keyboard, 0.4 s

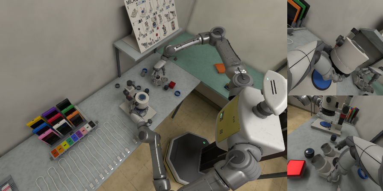R 195 924 806, 13 96 -23, -83 -2 -56, 104, tips 9 -10 133, 25 112 135, 7 113 136, -11 43 71. L 37 867 494, 32 26 91, 94 0 -33, 78, tips 11 -2 134, 26 -96 136, 7 -96 135, -11 -44 69. Base. Camera 995, 6 83 55, 100 -7 0

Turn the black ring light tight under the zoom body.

R> x1 L> d2 f1 i1 q14 x16 thumb 0 -3 0 index 0 4 0 middle 0 3 0 ring 0 0 -3
